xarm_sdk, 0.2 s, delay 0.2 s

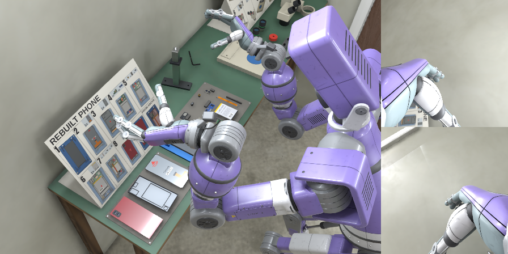R 567 -145 385, 78 62 6, 54 -72 43, 96, tips 15 -12 123, 21 106 124, 4 106 125, -13 107 122. L 527 312 498, 89 -43 13, -45 -82 36, 96, tips 15 12 123, 21 -106 124, 4 -106 125, -13 -107 122. Base. Camera 147 761 1159, 29 -54 -79, -87 -48 0
right.set_servo_cartesian([566.9, -144.9, 384.9, 82.7, -64.4, 135.2])
right.set_gripper_position(850)
right.move_thumb(15.0, -12.0, 123.1)
right.move_index(21.1, 105.6, 124.2)
right.move_middle(4.0, 106.3, 125.3)
right.move_ring(-12.5, 106.7, 121.6)
left.set_servo_cartesian([527.1, 311.6, 497.6, 69.8, -67.3, 83.0])
left.set_gripper_position(850)
left.move_thumb(15.0, 12.0, 123.1)
left.move_index(21.1, -105.6, 124.2)
left.move_middle(4.0, -106.2, 125.3)
left.move_ring(-12.6, -106.9, 121.5)
base.move(0.0, 0.0, 0.0)

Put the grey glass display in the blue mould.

right.set_servo_cartesian([566.3, -146.2, 385.2, 82.5, -64.4, 135.3])
left.set_servo_cartesian([526.3, 310.2, 498.4, 69.7, -67.4, 83.1])
base.move(20.5, 46.4, -2.1)
